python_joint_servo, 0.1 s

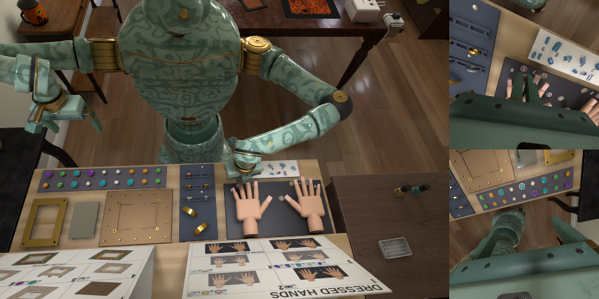R joints 141 70 -93 129 -110 134 -167, 368 -294 1045, 0 0 -100, 0 -100 0, 110. L joints 113 46 -104 119 121 -97 110, 462 188 854, 0 1 -100, -16 99 1, 7. Torso joints 204. Base. Camera 784 75 1682, -47 7 -88, 5 100 5
right.servo_j([2.463, 1.221, -1.627, 2.244, -1.920, 2.346, -2.922])
right.gripper.move(0.110)
left.servo_j([1.972, 0.809, -1.812, 2.073, 2.106, -1.690, 1.922])
left.gripper.move(0.007)
torso.move(0.204)
base.move(0.000, 0.000, 0.000)

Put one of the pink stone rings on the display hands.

left.servo_j([1.966, 0.796, -1.804, 2.016, 2.115, -1.695, 1.880])
